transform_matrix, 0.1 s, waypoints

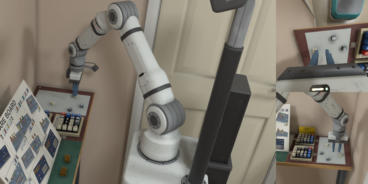R 485 -369 50, 0 0 -100, -10 100 0, 24. Base. Camera 119 1109 977, 4 -86 -51, -98 -12 13
matrix: -0.995 -0.099 0.001 0.485 -0.099 0.995 0.005 -0.369 -0.001 0.005 -1.000 0.050; gripper: 0.024
base: 0.000 0.000 0.000

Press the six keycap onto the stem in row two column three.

matrix: -0.995 -0.100 0.002 0.490 -0.100 0.995 -0.001 -0.396 -0.002 -0.001 -1.000 0.034
base: 0.001 0.000 0.000
